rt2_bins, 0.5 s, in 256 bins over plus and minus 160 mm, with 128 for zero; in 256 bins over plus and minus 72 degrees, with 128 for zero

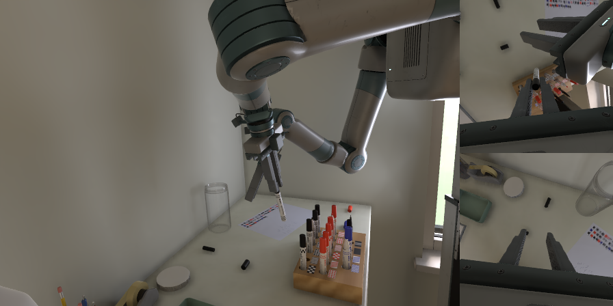R 524 -111 205, 41 14 -90, -10 -98 -19, 46. L 446 -24 267, -17 -24 -96, -52 -80 29, 17. Base. Camera 476 742 530, 12 -97 -21, -99 -11 -8

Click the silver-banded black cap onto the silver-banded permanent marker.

0 192 125 94 132 148 116 164 86 143 139 147 119 197 238 128 128 128
